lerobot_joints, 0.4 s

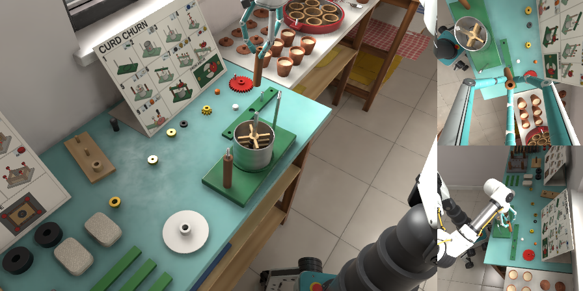R joints 71 92 -60 117 -90 98 -84, 366 -436 1053, 6 -7 -100, 31 -95 9, 17, tips 0 -15 199, 11 7 199, -14 9 199. Torso joints 393. Base. Camera 370 333 1556, 9 -64 -76, -99 -14 0
{"j1.pos": 71.2, "j2.pos": 92.4, "j3.pos": -59.6, "j4.pos": 116.9, "j5.pos": -90.3, "j6.pos": 97.6, "j7.pos": -83.7, "grip.pos": 10, "thumb_x.pos": 0.0, "thumb_y.pos": -15.3, "thumb_z.pos": 198.7, "index_x.pos": 11.3, "index_y.pos": 7.1, "index_z.pos": 199.1, "middle_x.pos": -14.1, "middle_y.pos": 8.7, "middle_z.pos": 199.0, "t1.pos": 392.6, "forward.pos": 0.0, "left.pos": 0.0, "turn_left.pos": 0.0}

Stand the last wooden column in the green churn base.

{"j1.pos": 74.6, "j2.pos": 91.7, "j3.pos": -54.4, "j4.pos": 124.5, "j5.pos": -82.1, "j6.pos": 105.9, "j7.pos": -71.3, "grip.pos": 2, "thumb_x.pos": 0.0, "thumb_y.pos": -5.6, "thumb_z.pos": 195.9, "index_x.pos": -5.7, "index_y.pos": 1.6, "index_z.pos": 193.0, "middle_x.pos": 4.9, "middle_y.pos": -0.7, "middle_z.pos": 191.1, "t1.pos": 392.6, "forward.pos": -0.1, "left.pos": -0.2, "turn_left.pos": 0.0}
